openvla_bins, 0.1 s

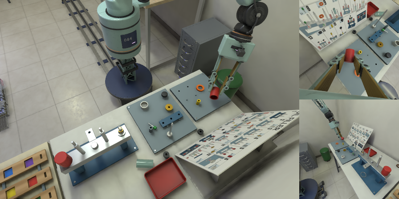R 330 -56 851, -20 83 53, -95 -30 12, 40. Base. Camera 764, 0 -56 -83

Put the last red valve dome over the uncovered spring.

116 130 118 137 120 124 47 128 128 128
